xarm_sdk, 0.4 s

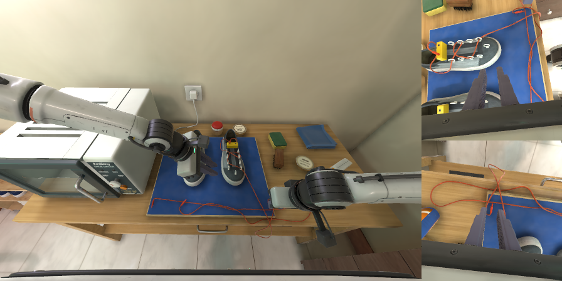R 317 -224 82, 20 0 -98, 3 100 0, 22. L 423 -9 138, 15 -50 -85, -99 -4 -15, 22. Base. Head 0 49. Camera 148 0 609, 66 0 -75, 0 -100 0
right.set_servo_cartesian([316.8, -223.5, 82.5, 179.8, 11.5, 178.2])
right.set_gripper_position(145)
left.set_servo_cartesian([423.0, -8.6, 137.9, -170.1, -30.2, -92.8])
left.set_gripper_position(143)
base.move(0.0, 0.0, 0.0)
head.move(0.1, 48.7)

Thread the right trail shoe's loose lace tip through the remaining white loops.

right.set_servo_cartesian([334.6, -223.5, 67.4, 179.7, 12.0, 177.7])
right.set_gripper_position(85)
base.move(-0.2, 0.0, 0.0)
head.move(0.0, 48.6)
